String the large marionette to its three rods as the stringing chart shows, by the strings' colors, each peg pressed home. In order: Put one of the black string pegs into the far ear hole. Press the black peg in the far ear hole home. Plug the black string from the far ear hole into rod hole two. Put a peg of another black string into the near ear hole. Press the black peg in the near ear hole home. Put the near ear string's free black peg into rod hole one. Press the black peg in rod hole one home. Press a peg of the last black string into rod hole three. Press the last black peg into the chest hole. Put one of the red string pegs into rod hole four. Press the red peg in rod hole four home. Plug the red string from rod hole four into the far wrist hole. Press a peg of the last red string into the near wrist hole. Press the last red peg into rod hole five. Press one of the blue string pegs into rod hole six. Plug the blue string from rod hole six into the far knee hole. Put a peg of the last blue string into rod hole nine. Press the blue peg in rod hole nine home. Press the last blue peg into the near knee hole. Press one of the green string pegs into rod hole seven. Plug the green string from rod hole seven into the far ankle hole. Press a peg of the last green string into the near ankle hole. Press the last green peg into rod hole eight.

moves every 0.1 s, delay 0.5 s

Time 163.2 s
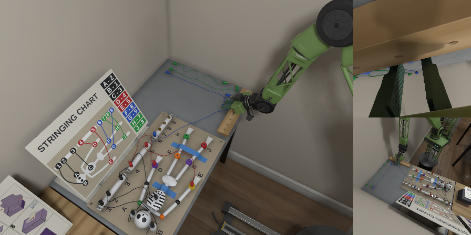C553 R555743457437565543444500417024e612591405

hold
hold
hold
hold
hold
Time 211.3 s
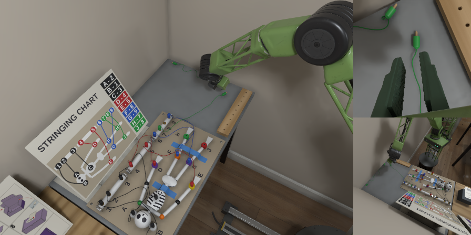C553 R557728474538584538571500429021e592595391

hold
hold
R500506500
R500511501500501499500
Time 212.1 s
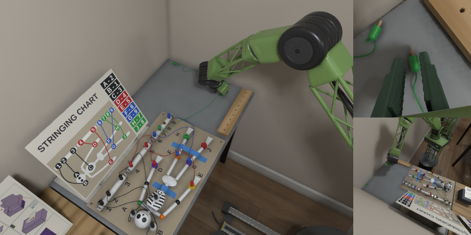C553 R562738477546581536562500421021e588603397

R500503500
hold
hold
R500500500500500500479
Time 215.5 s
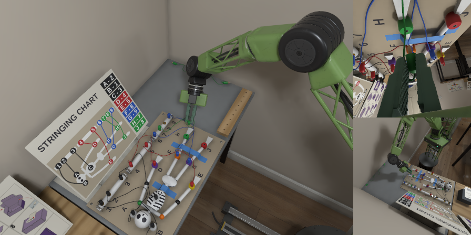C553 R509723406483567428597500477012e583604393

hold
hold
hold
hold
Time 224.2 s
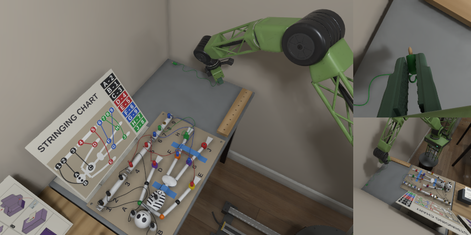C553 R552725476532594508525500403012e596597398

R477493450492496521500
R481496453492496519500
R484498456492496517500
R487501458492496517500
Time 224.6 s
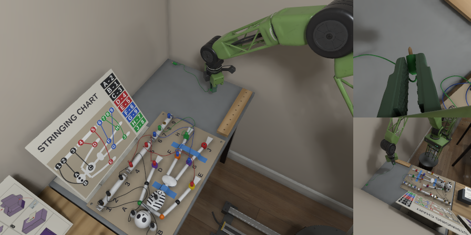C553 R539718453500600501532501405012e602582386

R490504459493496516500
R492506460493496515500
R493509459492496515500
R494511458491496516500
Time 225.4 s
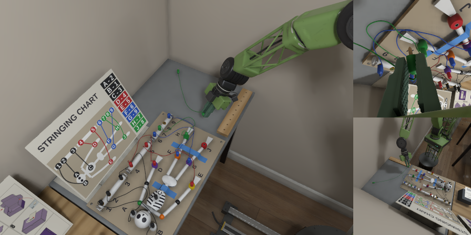C553 R526717414452585478543500410012e606573377

R500511493
R500504497499499502500
hold
R500501501500500500500
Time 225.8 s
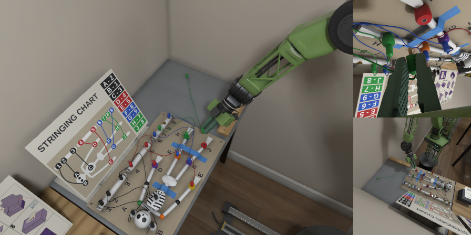C553 R524724397436569466548500412012e602578381

hold
hold
hold
R502502499499500501500
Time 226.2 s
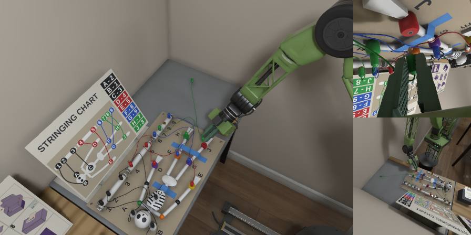C553 R524727394433564462549500413012e600581384

R504504498499500502500
R504506499
R503506499
R502507499
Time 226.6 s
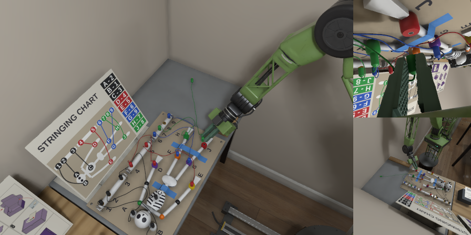C553 R524727394433564463549500413012e600581384

R501508499
R500509500
R500509500
R500509500
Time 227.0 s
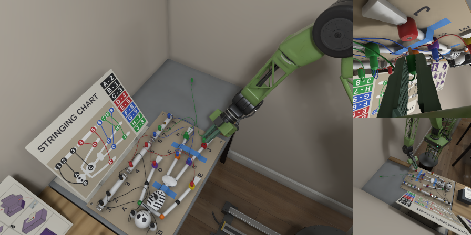C553 R525729393432563462549500413012e600583386

R500509500
R499510499
R499509499500500499500
hold
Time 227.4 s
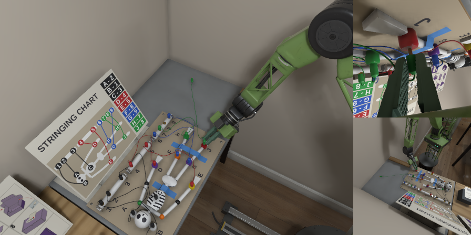C553 R526732393432563462549500413012e598586387

hold
R500504500
R500502500
R500501500
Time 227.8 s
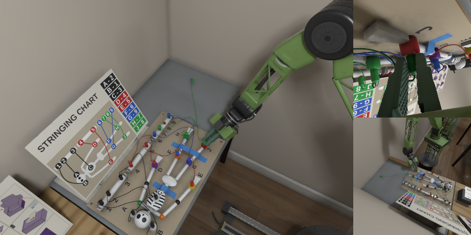C553 R526734393431562462549501413012e597587389

hold
hold
R500501500500500499510
R500501500500500499509
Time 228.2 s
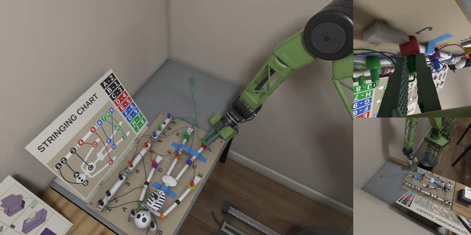C553 R526734393431562462549500413012e598587389

hold
hold
hold
hold
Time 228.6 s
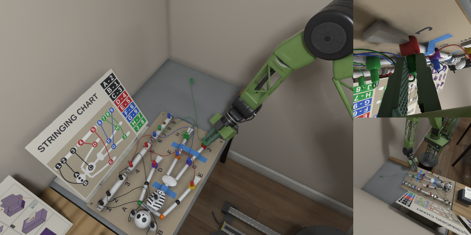C553 R526734393432562462549500413012e598587388

R505494503
R512488508502498498500
R519481518504495494500
R523478527506492490500
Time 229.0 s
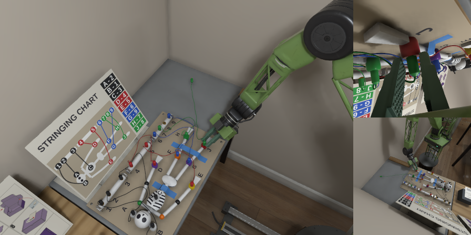C553 R526735393432563462549500413021e597587388

R521481531509490487500
R514488531510489486500
R509492533511489486500
R507494535512489486500
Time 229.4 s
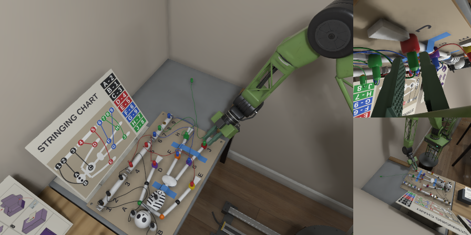C553 R530731396435565461551500414021e603582387

R505494535513488486500
R503495538515488486500
R503495542516488486500
R501494546517486486500
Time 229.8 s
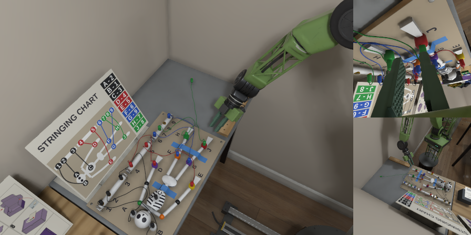C553 R537724409454581462563500423021e609576385

R500494551518485486500
R497496555520485487500
R494498559522485488500
R490501560523485489500
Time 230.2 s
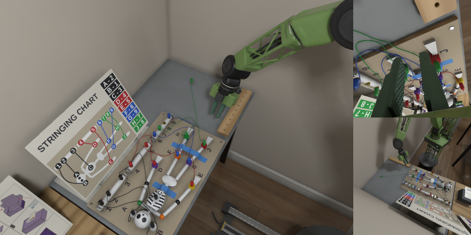C553 R540721426478594475576501435021e606577384

R486505561523484491500
R482510560523485492500
R480515558523486493500
R477518553521486495500
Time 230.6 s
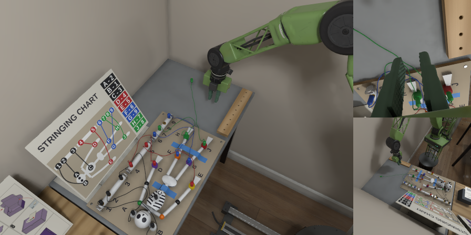C553 R539718449500600500589500453021e600583385

R477520549520487497500
R477522545519488498500
R478525539517489498500
R481525531514491499500
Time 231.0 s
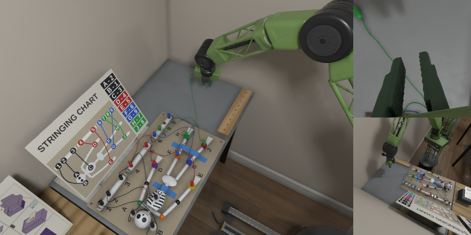C553 R533721476509594534597500474021e592594390

R488521518510494500500
R494514508506496500500
R497508502
hold
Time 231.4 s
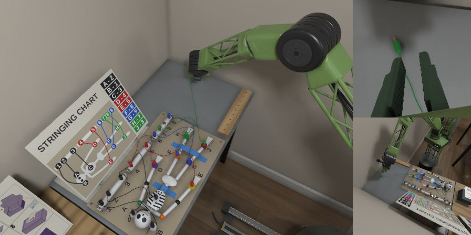C553 R523729497505580560600500492021e584608397

hold
hold
hold
R500506500501500500500
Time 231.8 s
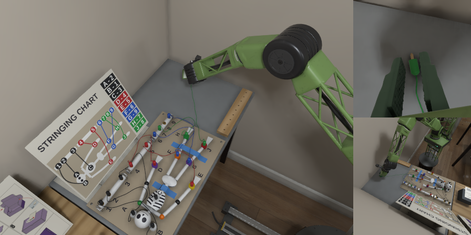C553 R519736504500572570600500501021e581615400

R499511500
R499515500
R500513500
R500510500
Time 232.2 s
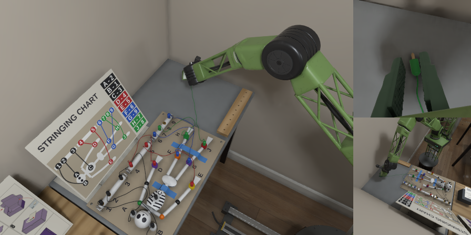C553 R519737504500572570600500501021e581615400

R500506500
hold
R500501500
hold
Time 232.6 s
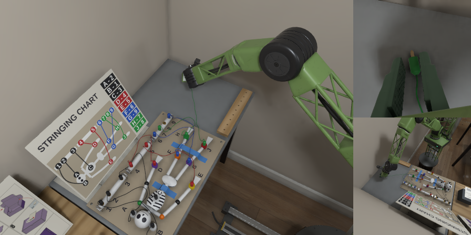C553 R518741504500571570600500501021e579618401

hold
R500500500500500500479
hold
hold
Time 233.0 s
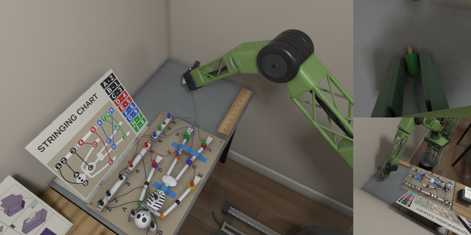C553 R518744504500571570600500501021e579619401

hold
hold
hold
hold
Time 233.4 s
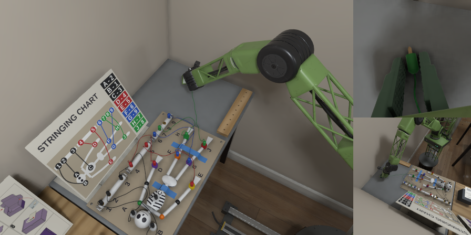C553 R518744504500571570600500501013e579619401

hold
R499493498499501500500
R498485495497501500500
R496478489493502500500
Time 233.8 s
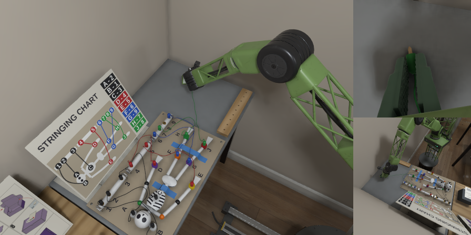C553 R518744504500571570600500501012e579619401

R493476483490504500500
R490477476488505501500
R489480472486505501500
R488482470485505501500
R485483465483506501500
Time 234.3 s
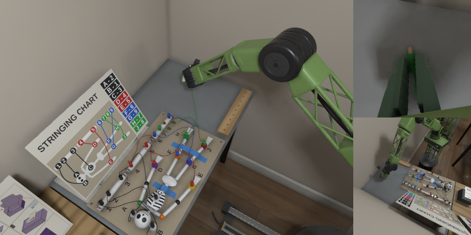C553 R517738502501575567600500499012e580615399

R483482460480506502500
R481484455478507503500
R479485450475509504500
R476487445472510506500
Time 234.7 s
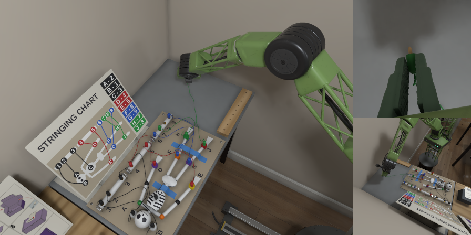C553 R513729490504586551600500492012e580609394

R476490445471510507500
R476494445472509508500
R476499446472509509500
R476503448472510510500
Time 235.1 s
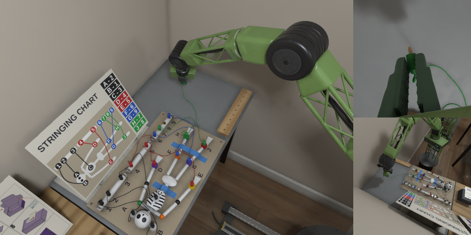C553 R504721470504598521598500480012e579606390

R476507450472511511500
R477510453473510512500
R479515459475509512500
R484519469480507510500
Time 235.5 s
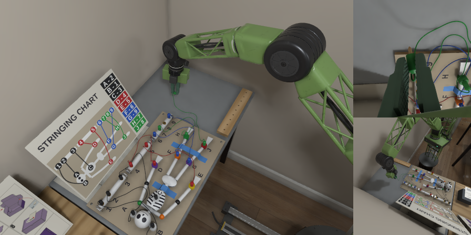C553 R494718446492598480594501467012e578608390

R490518482487505506500
R496513492493503503500
R500509497
R501503499499501500500
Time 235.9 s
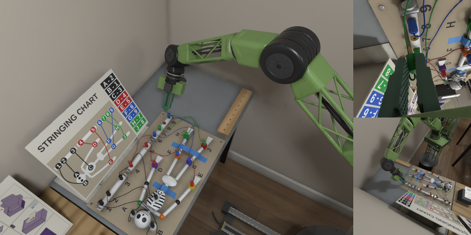C553 R483722426472580447589501454012e576613393

hold
R500501501500500500500
R501501500
R504502501
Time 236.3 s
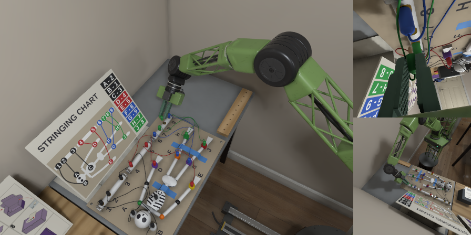C553 R480727421464571439586500449012e575618396

R505503501499500501500
R504505501
R502507501
R501508500
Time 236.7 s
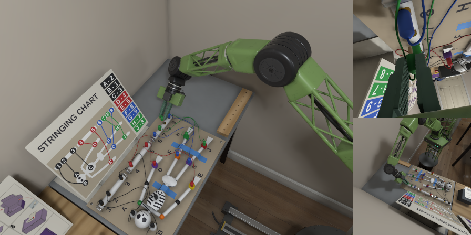C553 R481728421464571439586500449012e575618396

R501509500
R500509500
R500509500
R500510500
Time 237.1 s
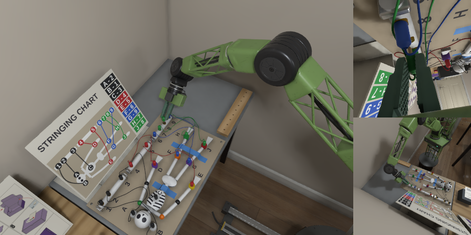C553 R482730421463570438586500449012e575619397

R500510499501500499500
R499512499
R499511499
hold
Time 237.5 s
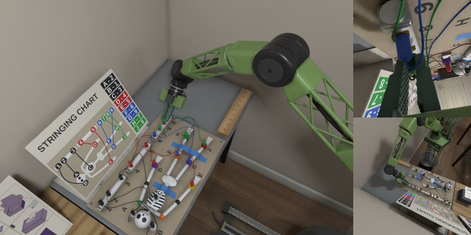C553 R483733421463569438586500449012e575620398

R500508499
R500504500
R500502500
hold
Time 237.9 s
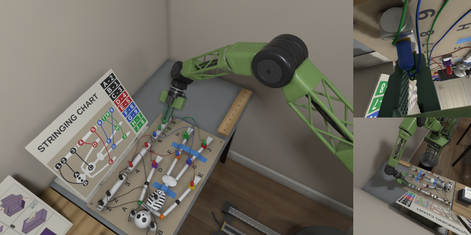C553 R482734421463569438586500449012e574621398

hold
R500502500500500500510
hold
hold
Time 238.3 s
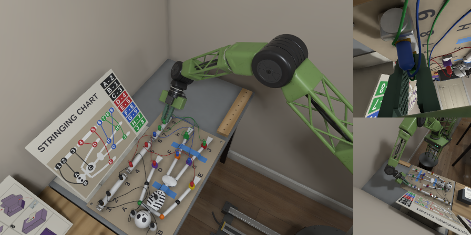C553 R483734421463570439586500449012e574621398

hold
hold
hold
R502494503
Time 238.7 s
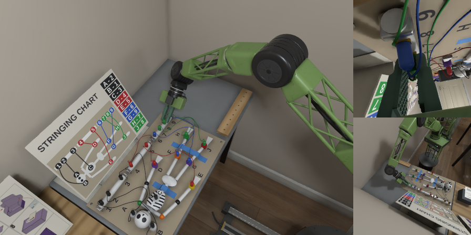C553 R483735421463570439586500449022e574621398

R505487507
R507473511
R506462512
R502453504
R498454496
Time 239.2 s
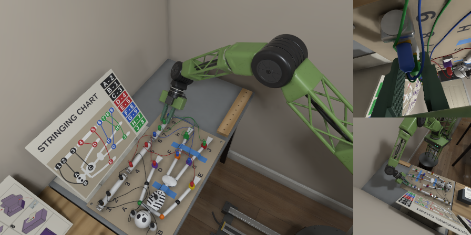C553 R483734422464570439586500449022e575621398

R497470494
hold
R499501500
hold
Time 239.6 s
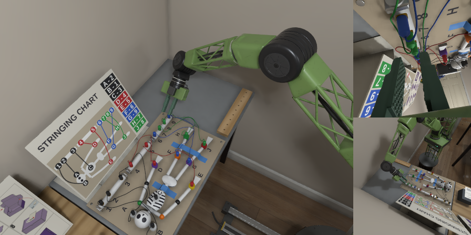C553 R485718426463570439586500449022e580613397

hold
hold
R501483502500500500540
R503469505500500500540
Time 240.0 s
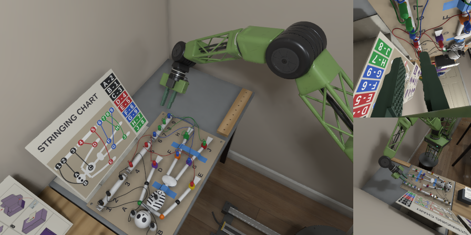C553 R484711424464570439586500449022e581609395

R506475509500500500540
R506494512500500500540
R504501508500500500540
R502500502500500500540
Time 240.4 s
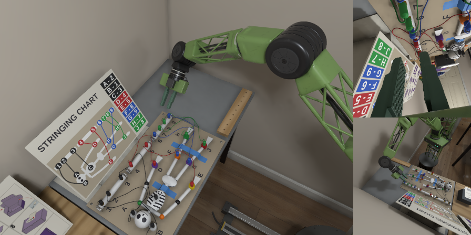C553 R484708424464570439586500449022e581608394

R500501500500500500532
hold
hold
hold
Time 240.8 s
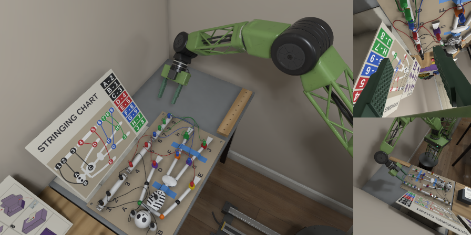C553 R487702428463570439586500449072e584606395

hold
hold
hold
hold
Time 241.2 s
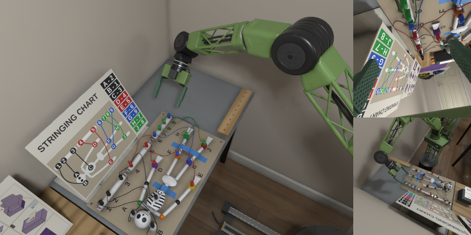C553 R487702428463570439586500449104e584606395

hold
hold
hold
hold
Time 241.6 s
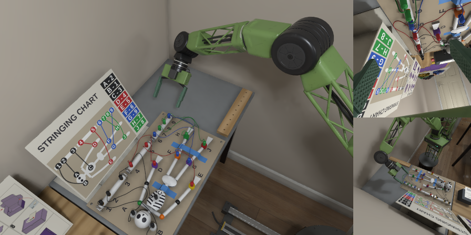C553 R487702428463570439586500449104e584606395

hold
hold
hold
hold
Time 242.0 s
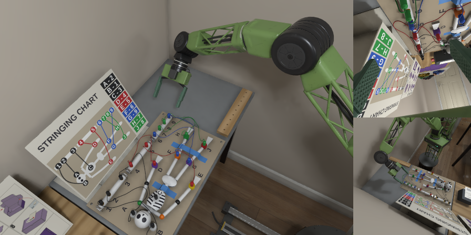C553 R487702428463570439586500449104e584606395

done
